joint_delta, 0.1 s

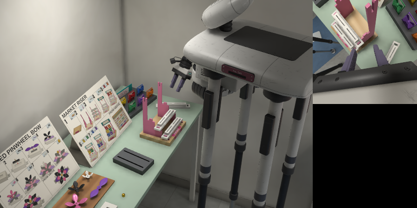R joints 108 78 -82 129 -69 87 -53, 531 -154 979, 11 48 -87, 97 -24 -1, 44. Torso joints 677. Base. Camera -627 1397 2113, 54 -65 -54, -77 -64 0

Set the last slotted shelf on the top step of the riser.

R500491476468452460549500
